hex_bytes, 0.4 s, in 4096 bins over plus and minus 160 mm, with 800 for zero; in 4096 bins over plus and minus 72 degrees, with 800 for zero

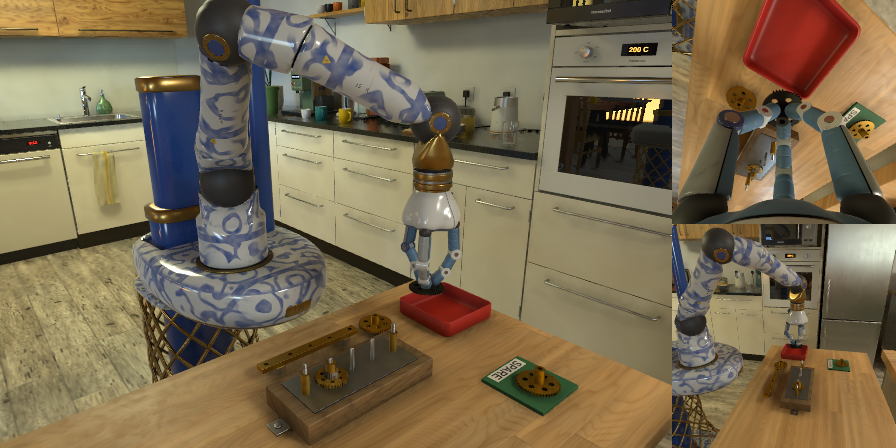R 143 337 739, -1 100 0, 61 0 -79, 9, tips 0 -14 146, 9 5 147, -12 6 146. Base. Camera 1288, -1 31 95, 100 2 0

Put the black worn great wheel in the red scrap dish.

AE473A946800800800FFF800800800801813807800800800800800800
